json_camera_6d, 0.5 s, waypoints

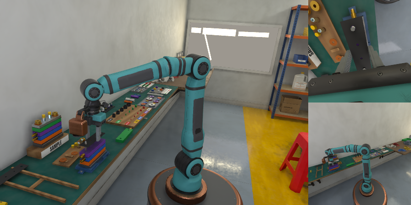R -278 158 1082, -6 94 32, 95 15 -27, 43. Base. Camera 1442, 6 -94 -32
{"arm": {"position": [-0.278, 0.158, 1.082], "rotation": [0.306, -0.290, 0.907, 0.950, 0.152, -0.272], "gripper": 0.043}, "base": [0.000, 0.000, 0.000]}

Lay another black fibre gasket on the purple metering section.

{"arm": {"position": [-0.280, 0.186, 1.092], "rotation": [0.306, -0.295, 0.905, 0.950, 0.153, -0.271], "gripper": 0.038}, "base": [0.000, 0.000, 0.000]}
